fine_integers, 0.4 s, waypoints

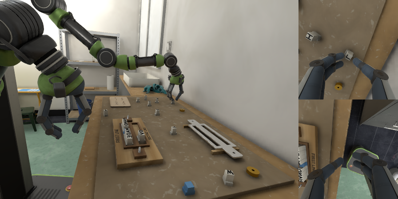R 405 -289 899, 0 0 -100, -86 -51 -1, 21, tips 0 -20 145, 12 18 147, -12 19 147. L 769 274 853, -4 -1 -100, 92 40 -4, 21, tips 0 20 146, 12 -18 146, -12 -18 147. Base. Camera 596 -625 1080, 2 96 -27, 100 0 7
40456,-28899,89883,-27264,15508,-42,2136,0,-1984,14534,1151,1842,14664,-1152,1882,14673,76904,27387,85275,-17081,-26033,544,2092,0,1968,14576,1152,-1820,14646,-1151,-1848,14659,0,0,0

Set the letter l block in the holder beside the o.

40458,-28903,89876,-27264,15508,-40,2122,0,-1993,14531,1151,1800,14655,-1152,1892,14668,76862,27355,84165,-17078,-26046,546,2095,0,1915,14572,1151,-1794,14645,-1152,-1895,14679,7,18,5
